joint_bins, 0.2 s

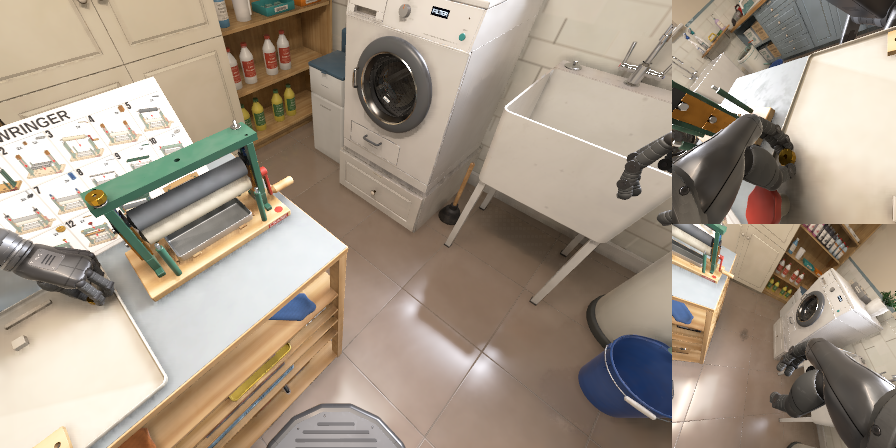R joints 96 98 -69 121 100 -76 5, 335 -396 1163, 0 0 -100, 94 34 0, 33, tips 15 23 125, 24 70 126, 6 71 126, -10 40 66, -21 39 60. L joints 83 74 -116 66 141 -72 -119, 353 502 861, 1 0 -100, 0 100 0, 18, tips 15 -30 124, 25 -63 126, 6 -64 125, -9 -40 59, -21 -39 54. Torso joints 351. Base. Head 0 50. Camera 71 0 1438, 64 0 -77, 0 -100 0

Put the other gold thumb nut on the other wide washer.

128 128 128 128 128 128 128 88 128 128 128 128 128 128 128 128 128 128 128 128 128 128 128 128 128 128 129 128 128 128 9 128 134 132 128 124 130 128 126 130 128 128 127 128 128 127 128 128 128 128 128 128
